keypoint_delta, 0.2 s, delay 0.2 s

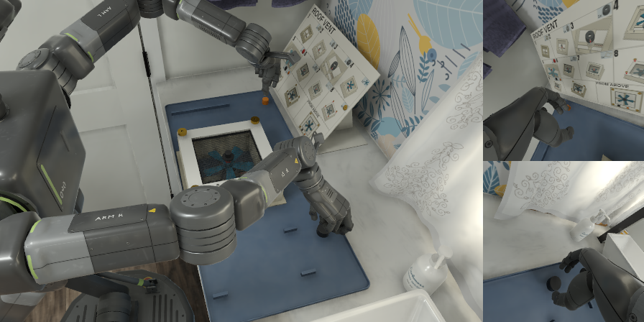R 222 771 512, 0 100 0, 86 0 -51, 46, tips 15 16 124, 24 78 125, 7 77 125, -10 41 66, -21 39 60. L 94 671 918, 1 100 0, -39 0 -92, 33, tips 15 -23 124, 24 -71 126, 7 -71 125, -10 -40 66, -22 -39 60. Base. Camera 822, 1 74 68, 100 -2 0

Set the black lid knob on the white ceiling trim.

R499529501498499498499500499i500500500r500500500l500500500 L500500500502500504498500496t500501500i500500500l500500500 B500500500
